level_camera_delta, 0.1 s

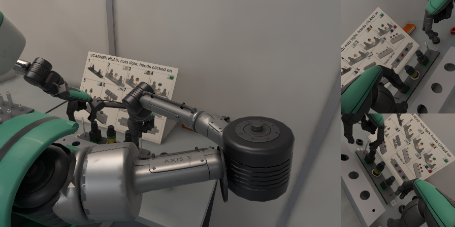R -81 471 645, 1 100 -2, -6 2 100, 54, tips 15 12 124, 24 82 125, 6 81 125, -10 40 65, -21 39 60. L -274 466 735, -1 100 -1, -68 -1 -73, 42, tips 16 -19 124, 24 -76 125, 6 -77 125, -10 -41 66, -21 -39 59. Base. Camera 598, 3 50 87, 100 -5 0

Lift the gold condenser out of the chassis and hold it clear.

R528497520500468501492t500504500i500495500m500496500r500500501l500499500 L550497517500526499503t499503501i500500501m500500501r500501500l500500500 B500500500
